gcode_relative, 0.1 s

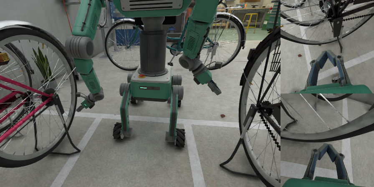R 163 -505 153, 6 -77 -63, -100 -7 0, 0. L 226 345 384, 12 69 -71, 98 -17 0, 0. Base. Camera 907 103 724, -86 -18 -47, -19 98 -3

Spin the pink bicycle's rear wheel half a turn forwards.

T1 G91 G1 X10.0 Y-4.4 Z-15.5 A1.3 B0.2 C-0.1 S0.0
T2 G91 G1 X0.0 Y0.0 Z0.0 A0.0 B0.0 C0.0 S0.2
